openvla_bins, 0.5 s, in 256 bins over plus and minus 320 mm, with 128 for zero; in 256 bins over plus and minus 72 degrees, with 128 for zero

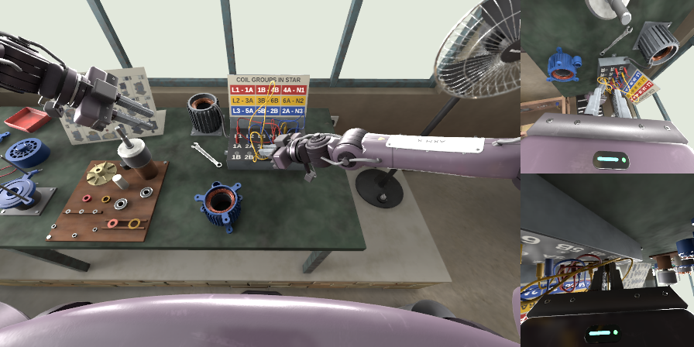R 14 -74 686, -66 -9 75, -61 65 -46, 9. L -266 -127 505, 62 22 76, -6 -95 32, 23. Base. Head 2 55. Camera 590, 0 -58 -82

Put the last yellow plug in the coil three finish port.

128 128 128 128 128 128 47 128 128 128 128 128 128 54 128 128 128 128 128
